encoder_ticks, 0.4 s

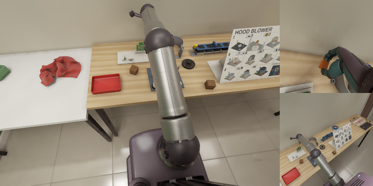R joints -7 60 -15 42 -7 46 34, 816 -22 88, 0 0 -100, 89 -46 0, 29, tips 15 24 124, 24 69 125, 6 68 126, -10 43 56, -22 42 51. Torso joints 656. Base. Camera 12 145 646, 51 -7 -86, -13 -99 0
1972,2734,1880,2525,1973,2569,2429,29,15,24,124,24,69,125,6,68,126,-10,43,56,-22,42,51,656,0,0,2048

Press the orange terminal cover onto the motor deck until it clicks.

1805,2565,1761,2762,1917,2600,2652,15,15,29,124,24,68,125,6,64,125,-10,42,57,-22,42,52,656,0,0,2048
